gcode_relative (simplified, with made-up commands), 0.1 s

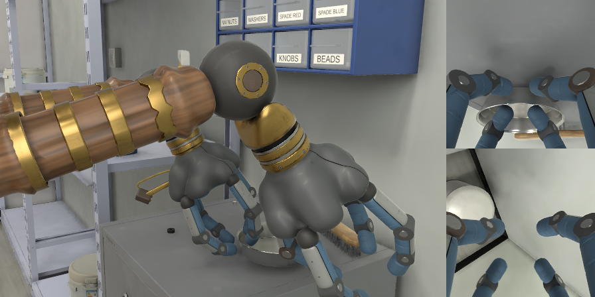R 656 -270 94, 57 -14 -81, 39 -82 41, 61, tips 0 -40 179, 40 0 179, 0 40 179, -40 0 179. L 640 -8 37, 42 -22 -88, -23 91 -34, 36, tips 0 29 177, 27 0 176, 0 -27 176, -27 0 176. Camera 253 -629 350, 48 85 -21, 87 -49 1

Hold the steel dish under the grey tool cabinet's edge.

T1 G91 G1 X0.0 Y0.0 Z0.0 A0.0 B0.0 C0.0 S60.6
T2 G91 G1 X0.5 Y-0.4 Z-1.1 A0.0 B0.0 C0.0 S11.4
T2 M100 (thumb) 0.0 -10.3 -4.8
T2 M100 (index) -12.6 0.0 -7.2
T2 M100 (middle) 0.0 12.6 -7.2
T2 M100 (ring) 12.6 0.0 -7.2
